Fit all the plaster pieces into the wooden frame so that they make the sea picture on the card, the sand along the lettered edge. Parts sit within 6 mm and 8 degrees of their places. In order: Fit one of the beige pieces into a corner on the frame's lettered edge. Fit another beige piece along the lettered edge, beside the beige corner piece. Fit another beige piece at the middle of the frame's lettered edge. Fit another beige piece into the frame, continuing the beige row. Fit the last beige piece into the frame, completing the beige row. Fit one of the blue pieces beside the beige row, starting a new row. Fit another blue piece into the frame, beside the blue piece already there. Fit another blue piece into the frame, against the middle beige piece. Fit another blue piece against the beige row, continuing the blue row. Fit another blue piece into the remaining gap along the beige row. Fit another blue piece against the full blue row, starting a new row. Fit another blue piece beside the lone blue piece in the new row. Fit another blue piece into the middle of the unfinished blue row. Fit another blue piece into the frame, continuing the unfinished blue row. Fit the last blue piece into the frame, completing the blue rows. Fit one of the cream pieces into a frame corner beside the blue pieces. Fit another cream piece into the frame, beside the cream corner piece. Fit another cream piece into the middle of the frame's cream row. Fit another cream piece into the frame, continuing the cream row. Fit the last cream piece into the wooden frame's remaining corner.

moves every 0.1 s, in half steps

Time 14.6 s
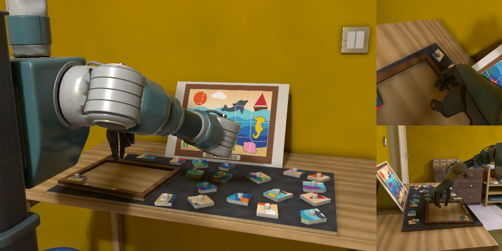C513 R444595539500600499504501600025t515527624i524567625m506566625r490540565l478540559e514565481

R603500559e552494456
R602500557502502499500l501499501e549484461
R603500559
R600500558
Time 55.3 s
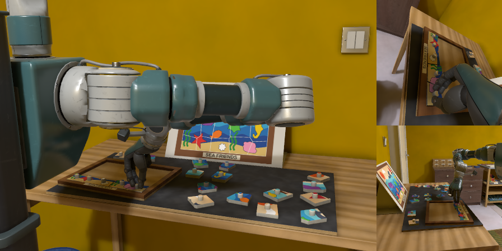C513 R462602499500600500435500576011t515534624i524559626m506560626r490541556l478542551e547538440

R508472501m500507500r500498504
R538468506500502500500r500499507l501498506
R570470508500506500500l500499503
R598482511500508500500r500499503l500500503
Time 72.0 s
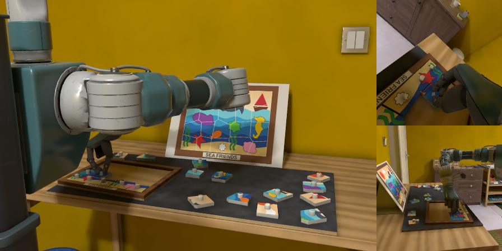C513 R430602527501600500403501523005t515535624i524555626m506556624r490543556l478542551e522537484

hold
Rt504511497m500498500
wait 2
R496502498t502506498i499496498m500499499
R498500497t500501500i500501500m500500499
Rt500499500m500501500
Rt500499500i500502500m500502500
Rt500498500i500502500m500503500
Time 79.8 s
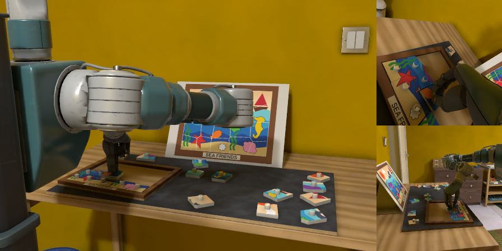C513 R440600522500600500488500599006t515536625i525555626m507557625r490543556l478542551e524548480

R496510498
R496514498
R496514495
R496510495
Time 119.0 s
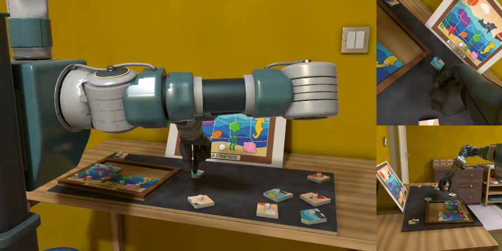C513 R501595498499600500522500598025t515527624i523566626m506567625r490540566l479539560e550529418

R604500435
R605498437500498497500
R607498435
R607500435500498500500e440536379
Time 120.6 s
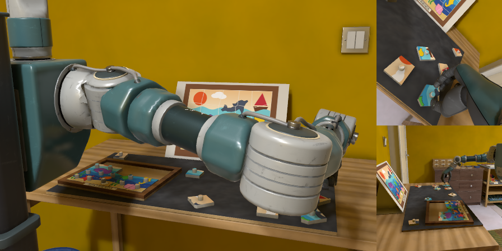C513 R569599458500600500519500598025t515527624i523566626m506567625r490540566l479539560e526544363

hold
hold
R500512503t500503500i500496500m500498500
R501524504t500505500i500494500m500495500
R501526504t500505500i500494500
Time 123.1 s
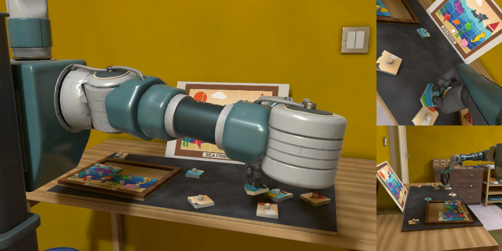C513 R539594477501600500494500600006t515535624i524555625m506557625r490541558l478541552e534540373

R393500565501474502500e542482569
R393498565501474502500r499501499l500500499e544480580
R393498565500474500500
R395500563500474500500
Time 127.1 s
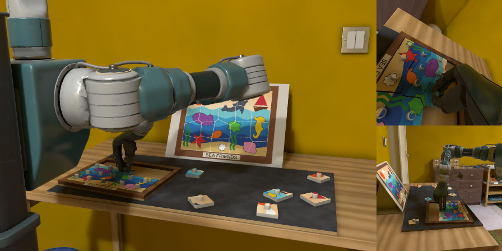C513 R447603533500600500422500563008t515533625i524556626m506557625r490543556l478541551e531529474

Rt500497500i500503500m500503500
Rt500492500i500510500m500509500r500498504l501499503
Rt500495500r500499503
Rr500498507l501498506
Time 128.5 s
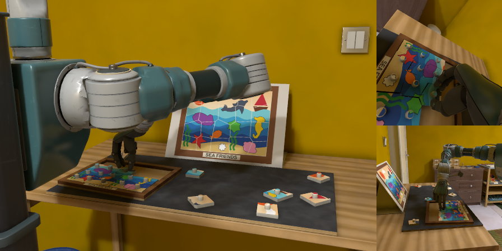C513 R448599533500600500423500564025t515527625i524567626m506567625r490540566l479539559e531528473

R567468500500520500500e536476449
R600478500500530500500e547486427
R620490499500536500500e546498420
R625496500500538497500
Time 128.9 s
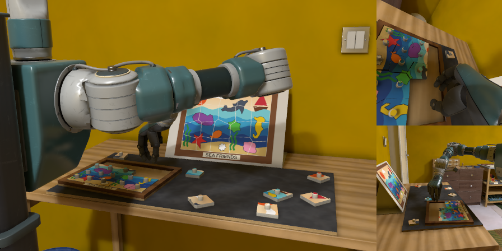C513 R471595533499600500440500580025t515527625i524567626m506567625r490540566l479539559e540525460

R626500502499538498500
R619504502499536498500
R608506501500532500500
R584514500502526499500e514506456
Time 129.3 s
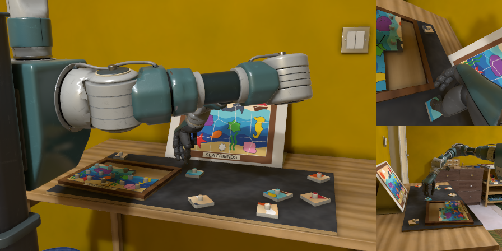C513 R495596533499600500461500592025t515527625i524567626m506567625r490540566l479539559e546527445

R556522499500518497500
R528520500
R510510500500504500500
hold
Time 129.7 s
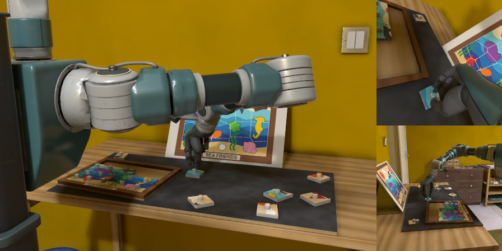C513 R501600533500600500467500594025t515527625i524567626m506567625r490540566l479539560e547528441

hold
hold
hold
R497510500t500504500i500496500m500497500
R497520500t500506500i500494500m500495500
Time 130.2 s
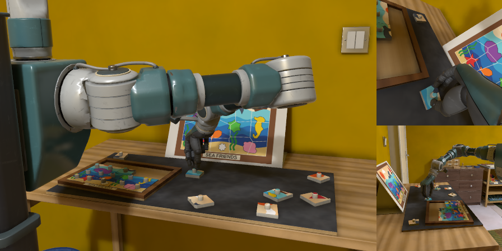C513 R501600533500600500468500595024t515527625i524567626m506567625r490540566l479539559e547528441

R497520500t500506500i500494500
R497514500t500506500i499493500m500495500
R497508500t500506500i499494500m500495500
Rt500506500i500493500m500495500
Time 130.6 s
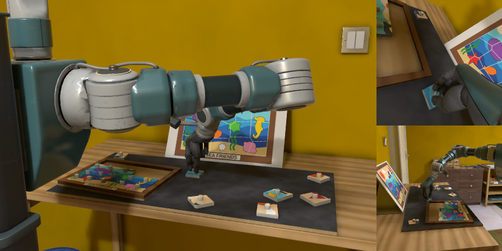C513 R501604534500600500467500595010t515535625i524558626m506560625r490540566l479539560e547530442

Rt500501499i500493499m500495500
Rt500503499i500497499m500499500
Rt501508497i499497498m500498498r500500499l500500499
Rt501514496i499497498m500497498r500500497l500500497
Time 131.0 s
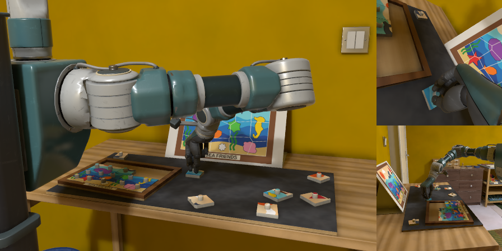C513 R501604534500600500467500595007t515536625i524556626m506558625r490540565l479539559e547530442

Rt502515495i498495498m500495497
R499498498t501513496i498494498r500500497
R499494498i498493498r500500497l501501498
R496488498t501511497l501501498
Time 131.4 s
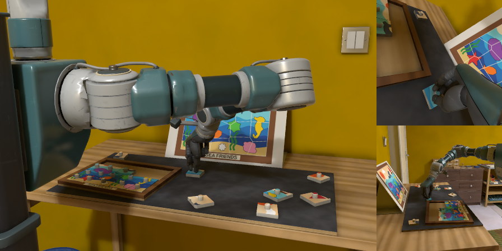C513 R501603534500600500468500595005t515537624i524556626m506558625r490540561l479540556e547530442

R488472497r500500497l501501498
R472456497r500501497l500500498
R437454491e494478518
R402464489t502512496r500501497l500500498
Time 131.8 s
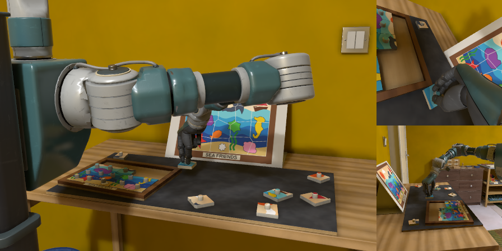C513 R493595532500600500468500595005t515537625i524556626m506558625r490541559l479540553e546527443

R379480486
R374494483
R382504484i499496498m500493497r500501499l500501499e471502569
R399510486
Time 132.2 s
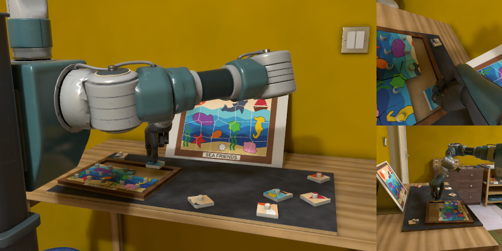C513 R468595530500600500467500595002t517539624i523552624m506559625r490542557l478541552e541526457

R428518490t498510497i500499500r500501499l500501499
R454522493
R478518495t497505498i501501500r499501499
hold
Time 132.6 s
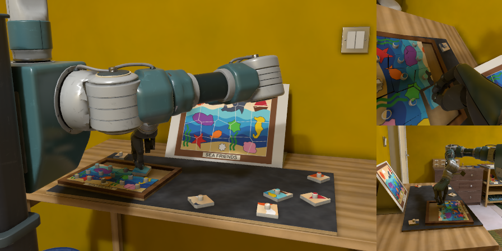C513 R460599529500600500468500595002t517539624i523552624m506559625r490542556l478542551e537529465

Rt496505498i500502500r500501500
Rt497504499i499500500m500495498
Rt497503499m500496498r500500502l501500501
R496502498500508500500i500499500r500499502l501499502
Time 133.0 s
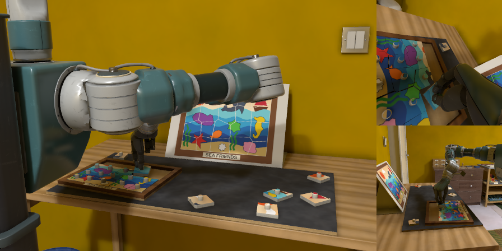C513 R460599529500600500468500595004t515537625i523553624m507559625r490543557l478542552e537529465

R495504497500514500500r500499502
R493504495500512500500r500499502
R496506498
R496512498
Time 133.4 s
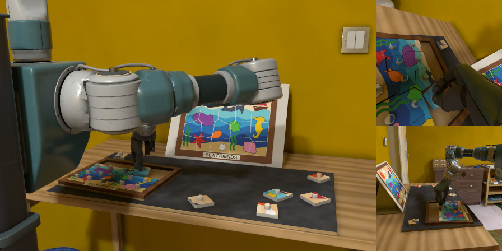C513 R459600528500600500475500597004t515537625i523552624m507559625r490542559l479541553e536531466

R496516498t499506498
R496514498
R495512497t500506498r500500499
Rt500508498i500499500m499495499r500501499
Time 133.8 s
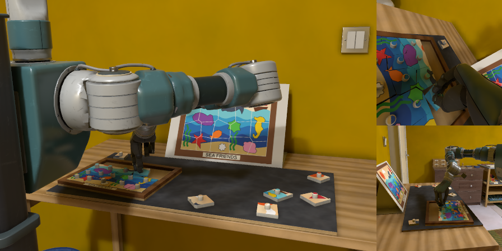C513 R459601528500600500475500597004t515537624i523552624m506559624r490541559l479541553e536532467

R496512498499500498500t500509497r500501498l500501499
Rt501510497i499498499m500494498
Rt500509497i499498499m500492496r500501498l500501498
R498502497t500507498m500493497l500500499
R498500497t500502499i501500500m500498499r499500500l500499500
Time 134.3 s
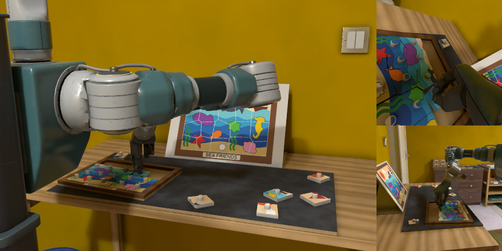C513 R459602528500600500475500597002t515538624i523550624m506560626r490543557l478541551e536533467

Rt500499500i501502501m500501500r500499501l500500501
R498500497t500498500i501503501m500501500
Rt500498500i500503500m499502500
Rt500497500i500503500m499502500
R499496498t500494500i500508500m500505500r500500501l500500501
R500482497t500491500i500512501m500507499r500498503l501498503
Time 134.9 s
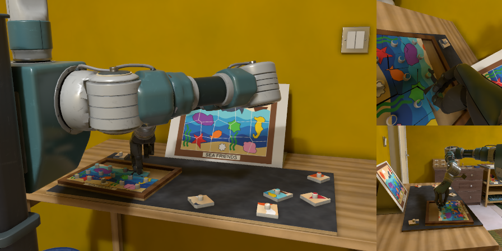C513 R458602528500600500475500597009t515535624i523554624m505563626r490542558l478542552e536532467

R509468495500504500500m501505500r500497504l500499502e507478487
R540464483500516500500i500507501m501501500r500499506l501498504e524474460
R573470470500528500500l501498503e538484429
R599482460502536499500e545492408
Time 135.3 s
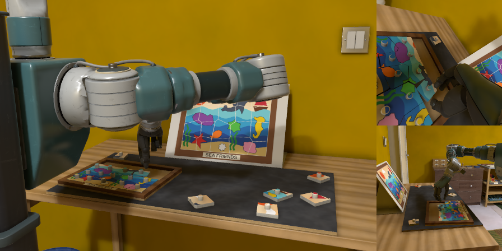C513 R464596526500600500482500598025t515528624i523566625m506568626r490540563l478539556e540528459

R610496456500540500500m500499500r500500502l500500502
R613496456500542500500
R612502454499542498500
R612498454499542498500l500500501
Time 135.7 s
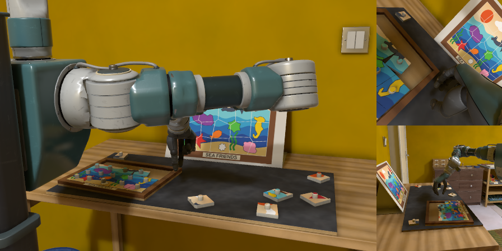C513 R488595516499600500512500599025t515527624i523567625m507567626r490540566l479539559e548530436

R615498455499542498500
R615500455499542498500
R613500456499542498500
R613498456500542497500
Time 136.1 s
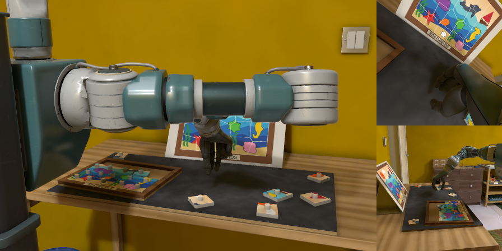C513 R513595507499600500542501591025t515527624i523567625m506567626r490540566l479539559e549532414

R614498453500542497500
R614498453499542498500
R610500456499540498500
R601504460499538498500
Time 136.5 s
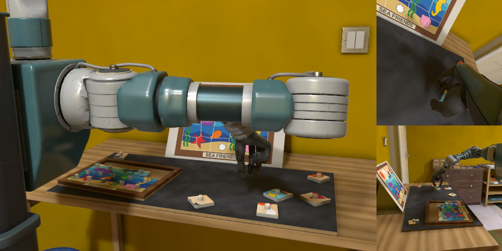C513 R538595497500600500567500574025t515527624i523567625m506567626r490540566l479539559e547533399

R587508464502534499500
R563514473502524499500
R538520483499514498500
R517514492
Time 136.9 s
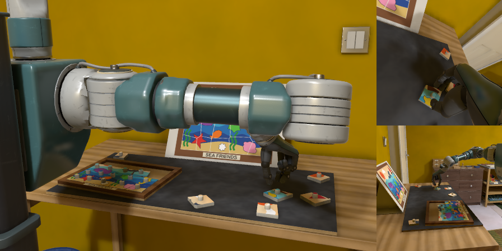C513 R555598490500600500582500557025t515527624i523567625m506567626r490540566l479539559e546533395

hold
hold
hold
hold
R481486508502496499500
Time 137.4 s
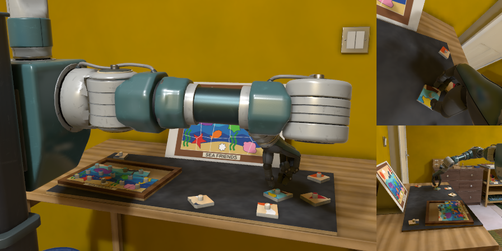C513 R556599490500600499582500557025t515527624i523567625m506567626r490540566l479539559e546533395

R457474516502492499500
R426476529500484500500
R399488540500476500500
R384496547500472500500
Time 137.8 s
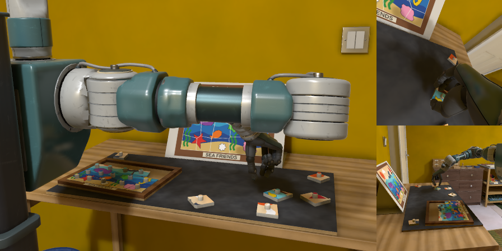C513 R542595496501600500575500566025t515527624i523567625m506567626r490540566l479539559e547533401

R378498549500472500500
R375498548498472501500
R375500548498472501500
R376500547501472502500e499496605
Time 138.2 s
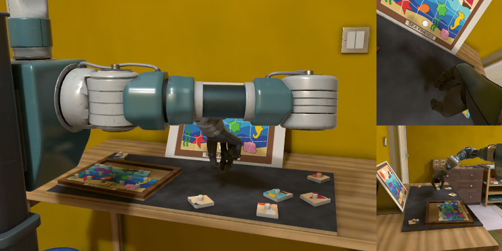C513 R516595506501600499560500580025t515527624i523567625m506567626r490540566l479539559e550534420

R376500547501472502500e492490611
R378498549500472500500
R376500547500472500500
R376500547500470500500e464502615
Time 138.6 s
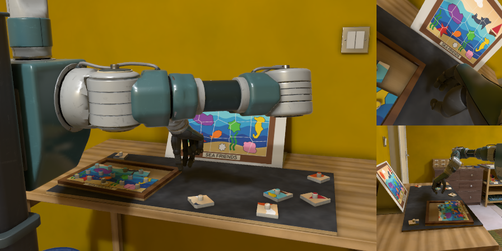C513 R490595517501600499543500590025t515527624i523567625m506567626r490540566l479539559e546534446

R379498547501472502500
R388500543501474502500
R402504537501478502500
R427510527500482500500
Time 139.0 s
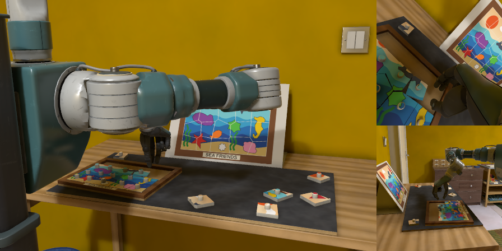C513 R469595525500600500526500597025t515527624i523567625m506567626r490540566l479539559e535535468

R451512519500488500500e471506538
R475510507e490502516
hold
hold
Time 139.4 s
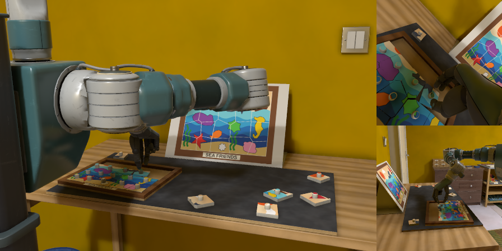C513 R461598529500600499519500598025t515527624i523567625m506567626r490540566l479539559e531536473

hold
R496510498t500501501i500497500m500496500
R493522495t500503501i500495500m500494500
R495524497t500504501i500495500
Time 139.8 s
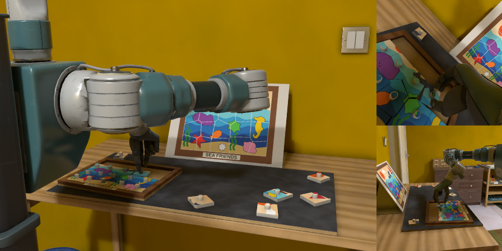C513 R460600529500600500519500598021t515528625i523564626m506564626r490540566l479539559e531537473

R496518498t500506500i500495500m500494500
Rt500506500i500495500m500494500
Rt500506500i500494500m500494500
R499500498t500506500i500494500m500494500
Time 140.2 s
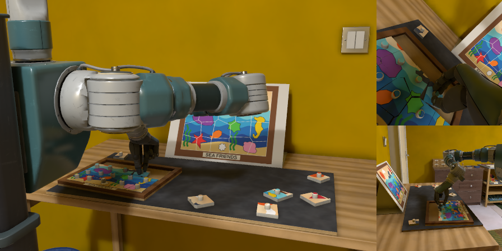C513 R460602529500600500519500598009t515534625i524558626m507558626r490540566l479539559e531539473

Rt500502499i500497499m500498499
Rt500506498m500497498
Rt500511496i499496498m499495497r500500498l501501498
Rt501514496i499495498m499493497r500500497
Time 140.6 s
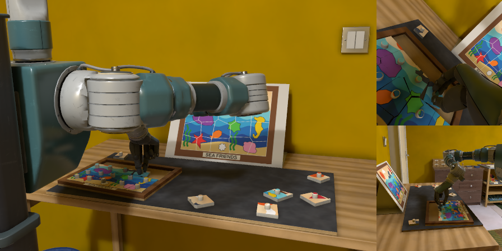C513 R460602529500600500519500598007t516535625i524557626m507557626r490540566l479539559e531539473

Rt501513496l501501497
R497496500i499494498r500500497
R497490500r500500497l500500498
R497472500500502500500l500500498
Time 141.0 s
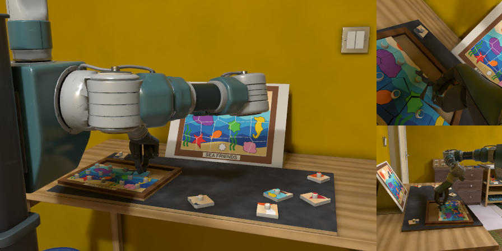C513 R460602529500600500519500598006t516536625i524557625m506556626r490540562l479540556e531539473

R497456500500506500500t500508498i499495499m500496498r500500497l500500498
R494462499500522500500l500501498e490478516
R493480501502534499500t500508497r500501497l500501498
R493506501502530499500t500510497l500501498
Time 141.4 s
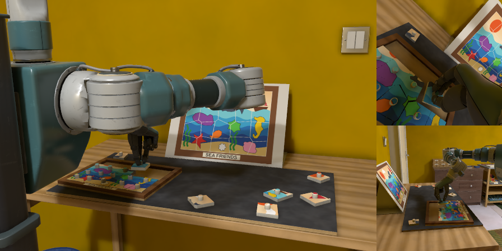C513 R460595528500600500530500595006t515535625i524556626m506556626r491540559l479540553e528535477

R494524499500520500500t501509497
R498522497r499501499l500501499
hold
Rr499501499
